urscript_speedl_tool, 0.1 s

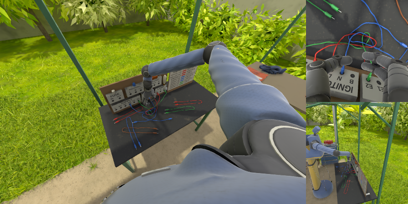R -38 775 672, 2 100 8, -75 7 -66, 24, tips 0 -24 159, 15 23 160, -15 23 160. Base. Head -23 49. Camera 909, 0 76 65, 100 0 0

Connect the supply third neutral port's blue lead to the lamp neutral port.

speedl(in_tool([-0.019, 0.272, -0.016, -0.10, -0.04, -1.19]), a=5)
rq_move(215)
set_thumb([0.000, 0.000, 0.000])
set_index([0.000, 0.000, 0.000])
set_middle([0.000, 0.000, 0.000])
set_base([0.000, 0.000, 0.00])
set_head([0.00, 0.00])
